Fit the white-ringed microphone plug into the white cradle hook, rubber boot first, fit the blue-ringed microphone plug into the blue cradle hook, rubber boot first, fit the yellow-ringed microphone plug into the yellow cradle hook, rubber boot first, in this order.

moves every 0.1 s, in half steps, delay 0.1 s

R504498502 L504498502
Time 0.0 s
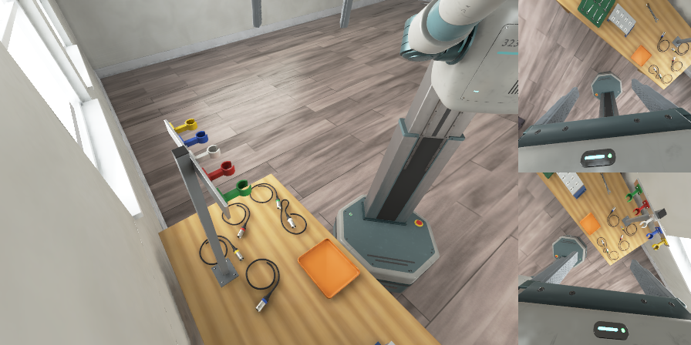C546 R513530363500600500402500521128e590498355 L639526318500600500402500521128e717481344

R504500502 L504500502
R504506502e498512498 L504508502e496512496
R504516502e498522498 L504518504e496522496
R504526502e498534498 L504528504e496536496
R504538502e498544498 L504538502e496546496
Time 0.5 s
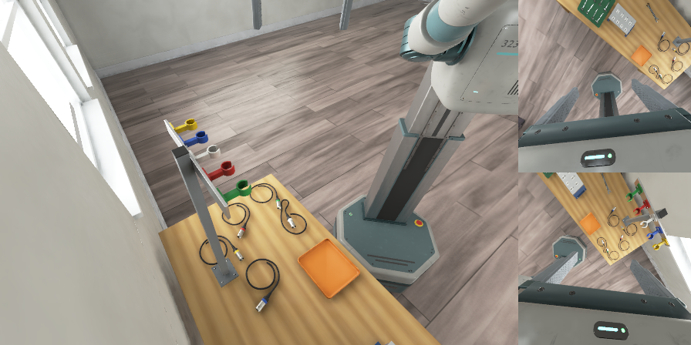C546 R513531363500600500402500521128e590499355 L639527318500600500402500521128e717482344

R502548504e498552498 L504548502e496552496
R502558504e500560494 L502558502e498558494
R502560504e500562494 L502562502e500560494
R504558502e500562494 L504560502e498560494
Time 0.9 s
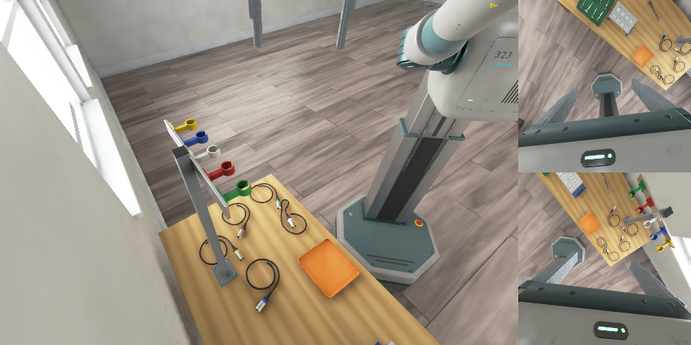C546 R513539363500600500402500521128e590507355 L639535318500600500402500521128e717489344

R504554502e500560496 L504556502e498560496
R504552502e500558498 L504552504e496558496
R504552502e498558498 L504552504e496558496
R504550502e498556498 L504550504e496558496
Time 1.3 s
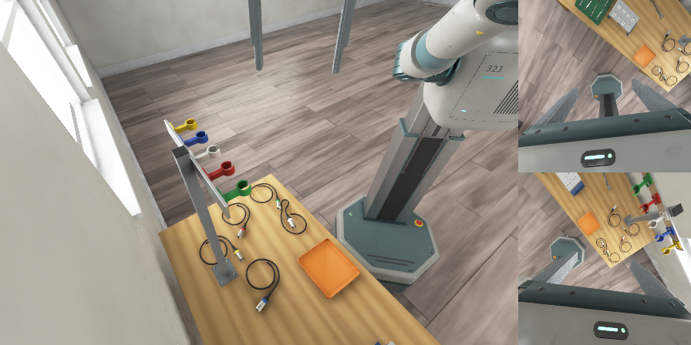C546 R513550363500600500402500521128e590519354 L639546318500600500402500520128e717501344

R504552502e498558498 L504552502e496558496
R504550502e498556498 L504552502e496558496
R504552502e498558498 L504554502e496558496
R502550502e498556498 L504552502e496558496
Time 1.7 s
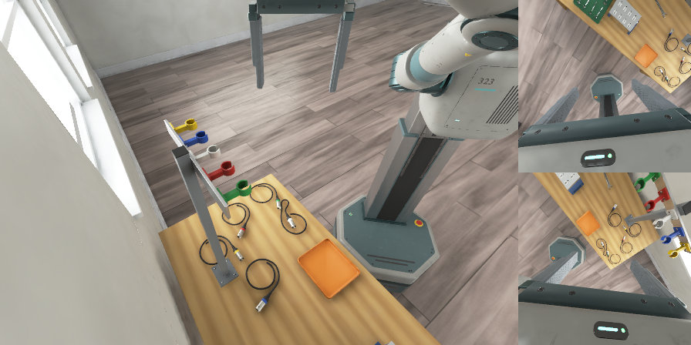C546 R513559363500600500402500521128e590528354 L639555318500600500402500521128e718510344

R502548504e498556498 L502550502e496556496
R502548504e498554498 L502548502e496554496
R504548504e498554498 L502548502e496554498
R504548502e498554498 L504548502e496556498
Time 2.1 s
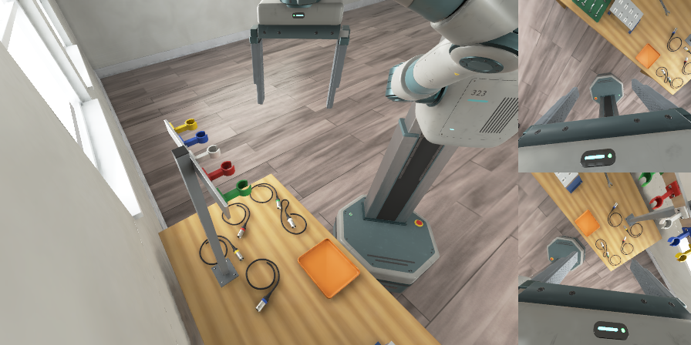C546 R513568363500600500402500521128e590536354 L639564318500600500402500520128e717518344

R504550502e500556498 L504550502e496556498
R504548502e498556500 L504550502e496556498
R504550502e498556498 L504552504e496558496
R502550502e498556498 L502552504e496558496
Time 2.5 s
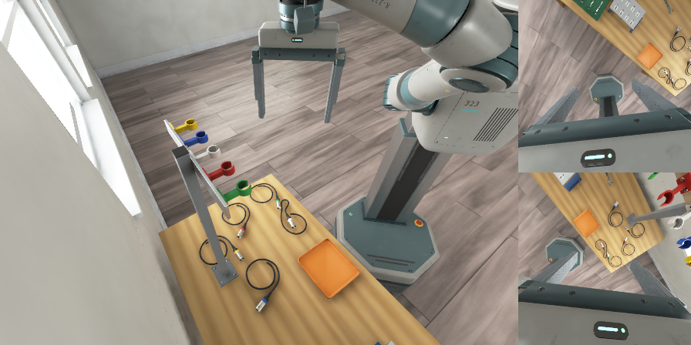C546 R513575363500600500402500521128e590543354 L639571318500600500402500521128e717525344

R502550502e498556498 L502552502e496556496
R502548502e498554498 L504550502e496556496
R504550502e498556498 L504550502e496556496
R504552502e500556498 L504552502e498558496
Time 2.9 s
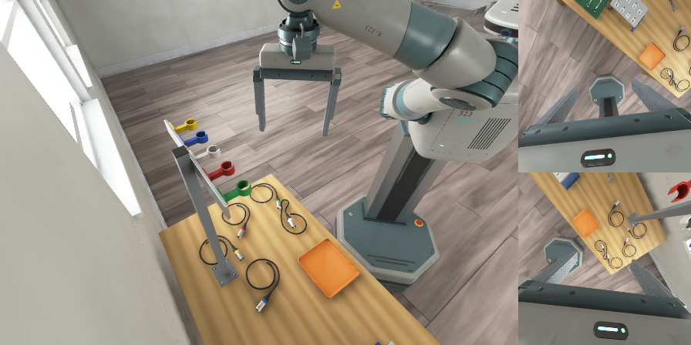C546 R513584363500600500402500521128e590551354 L639580318500600500402500521128e717534344

R504552502e500558498 L504552502e496558496
R502550502e498558498 L502552502e496558498
R502546502e498556500 L502548502e494556498
R502542502e496552502 L502542502e494554500
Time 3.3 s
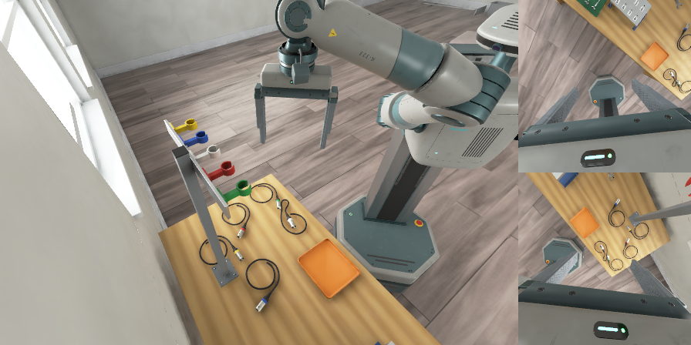C546 R514593363500600500402500521128e590560354 L639589318500600500402500520128e717543344

R504534502e496544504 L504534502e492548502
R504522502e498534502 L504524502e494536500
R504510504
hold
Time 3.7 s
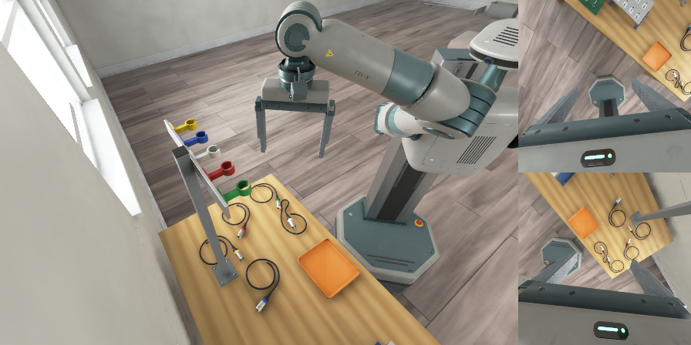C546 R513599363500600500402500521128e590568355 L639595318500600500402500520128e717550344

hold
R502500502
hold
hold
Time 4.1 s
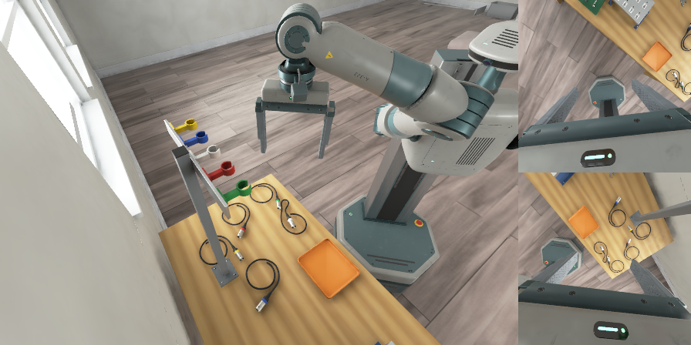C546 R513600363500600500402500521128e590568355 L639596318500600500402500521128e717551344

hold
R504520506e512500498
R506544512500496500500e524496498
R508576518500490500500e536490500
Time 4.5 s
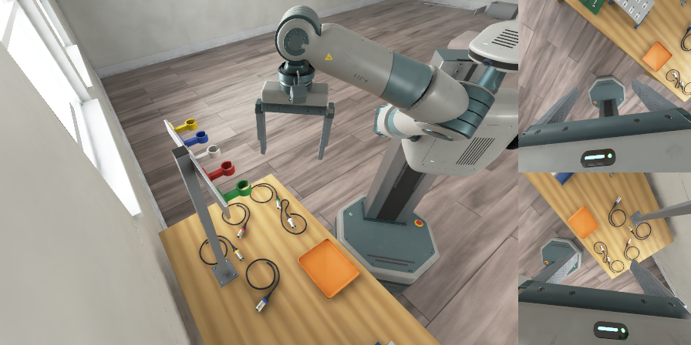C546 R513602363500600500402500521128e590568355 L639596318500600500402500520128e717551344

R510602522500482500471e536500492
R510626528500478498500e528520478
R510644532502474498464e518538468
R510652534502472498500
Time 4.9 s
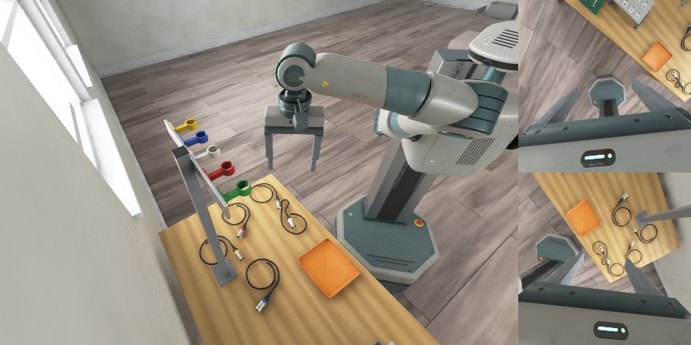C546 R515619367501600500401501511086e595568354 L639596318500600500402500521128e717551344

R512656534502472498474 L502500502
R514654536502474500500
R516654536500474500492e494554468
R518654534500476502500e492554470
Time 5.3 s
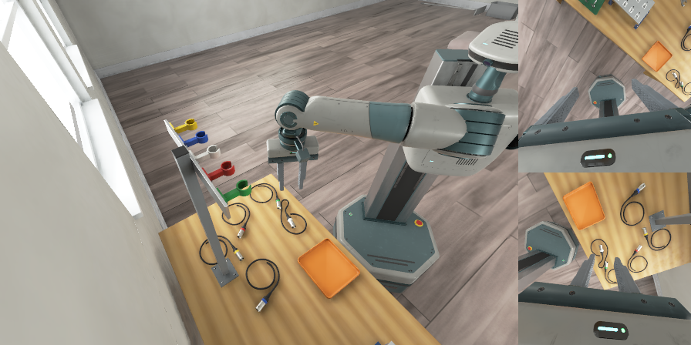C546 R516649373502600501400502493038e596578347 L639596318500600500402500521128e717551344

R518654532500476502500e486556472
R518656530500476502500e482562472
R518656528500474502500
R516650524498474504500
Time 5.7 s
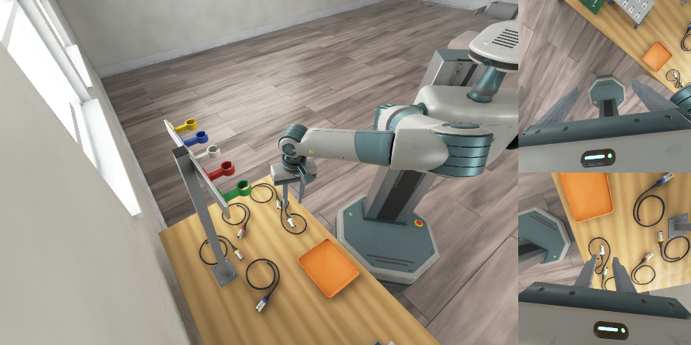C546 R519672377502600500402502481038e594584344 L639596318500600500402500520128e717551344

R516640520498476504500
R512616514498482504500
R508588510500488502500
R504552506
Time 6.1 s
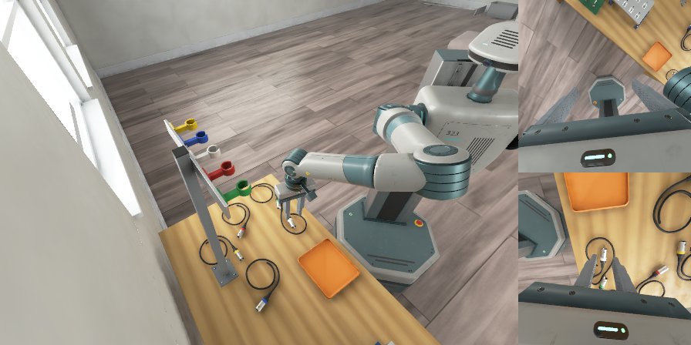C546 R521696380500600500405500467038e588598340 L639596318500600500402500521128e717551344

hold
hold
hold
hold
hold
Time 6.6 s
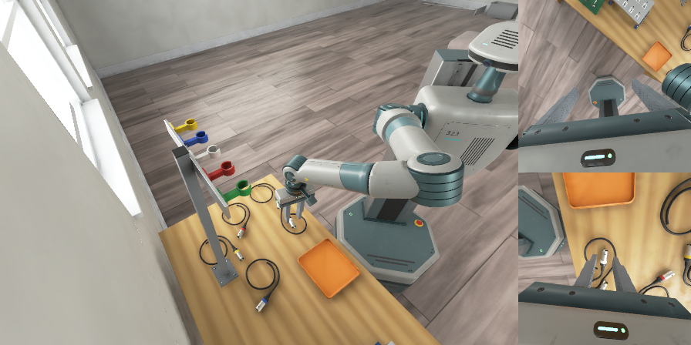C546 R521700380500600500406500467038e588600339 L639596318500600500402500521128e717551344

hold
hold
R504496502
R504494502
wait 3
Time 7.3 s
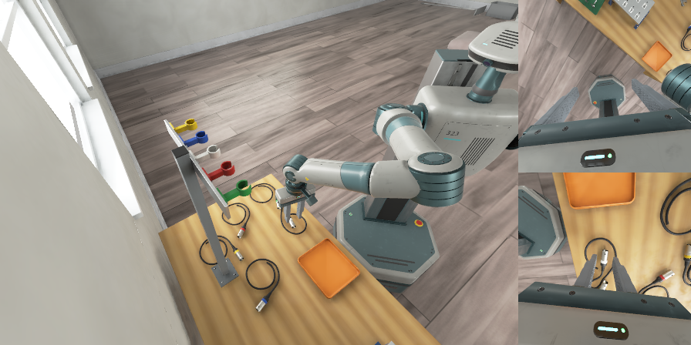C546 R521699380500600500406500467038e588600339 L639596318500600500402500521128e717551344

R504516500500498500492e498508498
R504536500500496502500
R506552500
R504554502
R504546502
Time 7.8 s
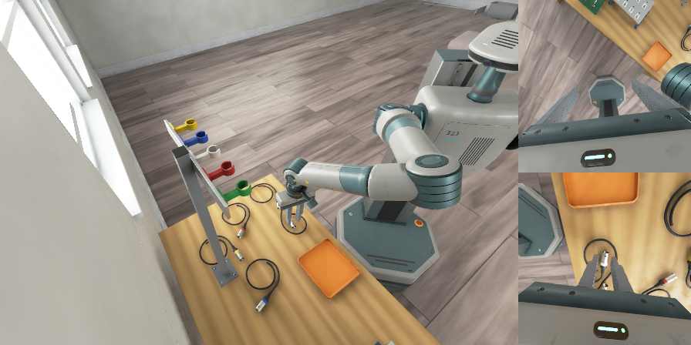C546 R521704380500600500406500465030e587602339 L639596318500600500402500520128e717551344

R502534502
hold
R502508502
hold
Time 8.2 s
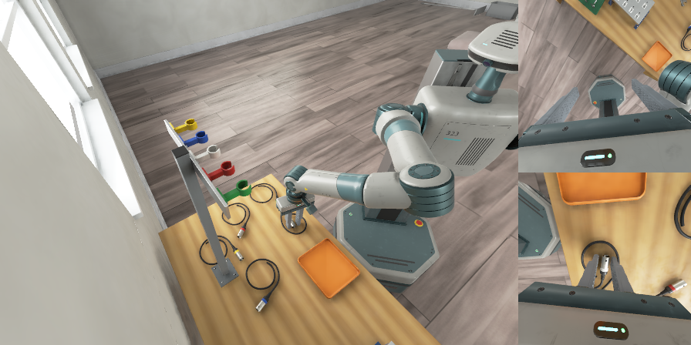C546 R522711380499600500406500465030e586607338 L639596318500600500402500521128e717551344

hold
hold
R500496500500500500492
R498496500500500500470
hold
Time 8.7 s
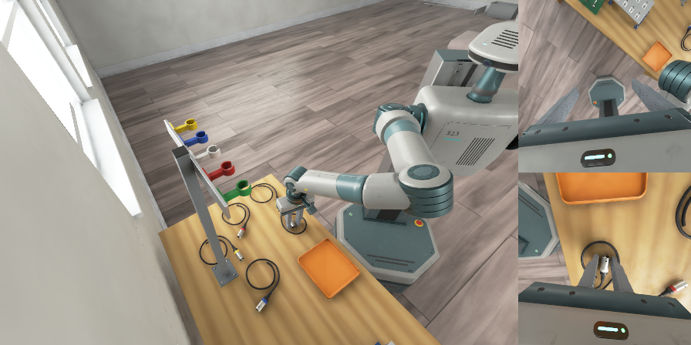C546 R521711380499600500406499465030e586607338 L639596318500600500402500520128e717551344

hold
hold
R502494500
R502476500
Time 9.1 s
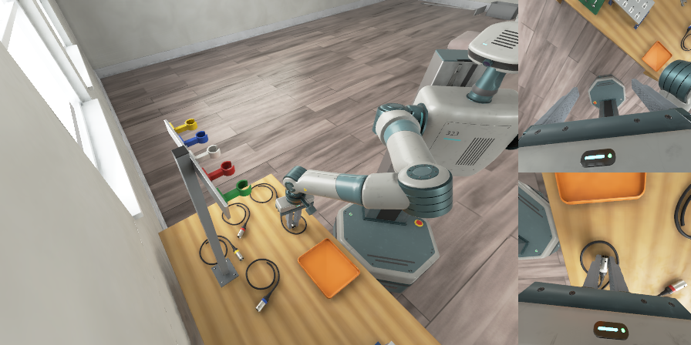C546 R521711380500600500406500465018e585607338 L639596318500600500402500521128e717551344

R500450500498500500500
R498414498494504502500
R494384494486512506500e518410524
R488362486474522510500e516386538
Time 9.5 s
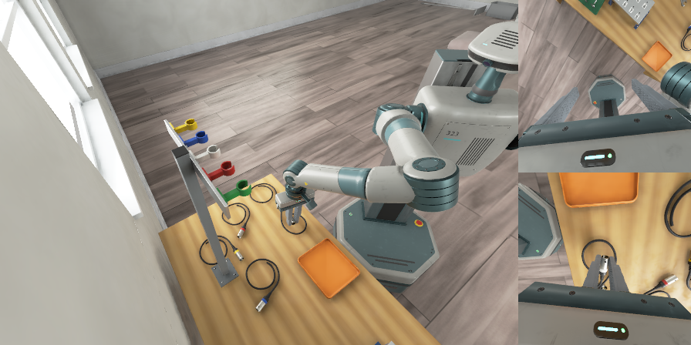C546 R520700379498600497406497467019e587599340 L639596318500600500402500521128e717551344

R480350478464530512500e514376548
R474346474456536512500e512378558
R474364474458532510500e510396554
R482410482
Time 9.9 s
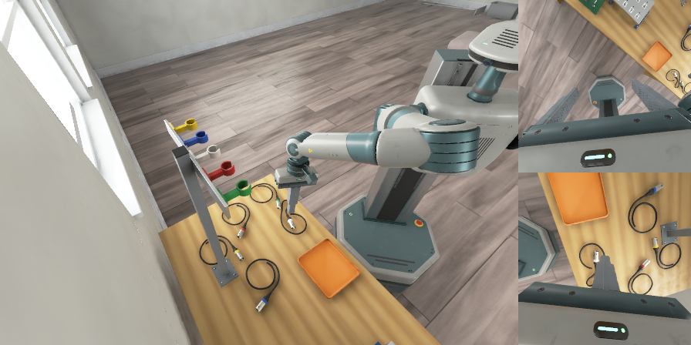C546 R517678376490597479402486484000e589583346 L639596318500600500402500520128e717551344

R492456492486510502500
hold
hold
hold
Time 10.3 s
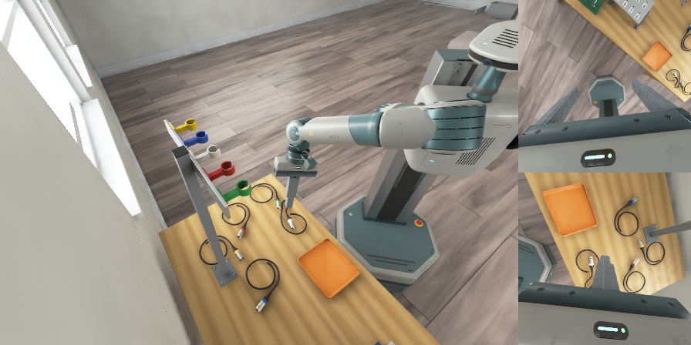C546 R515670374487595471402484492000e590574351 L639596318500600500402500520128e717551344

hold
R506516504504498500532
R508538508512494498536
R514568512522488494500
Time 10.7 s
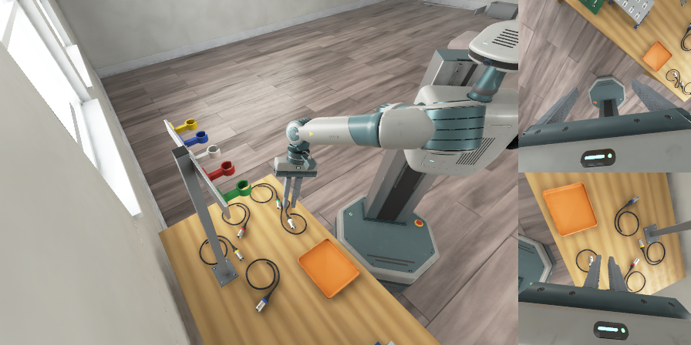C546 R515672374487595472402484491033e590575351 L639596318500600500402500521128e717551344

R516588516528482492500
R522606520534478490500
R526612524536478488500e496600456
R524598522532480488500
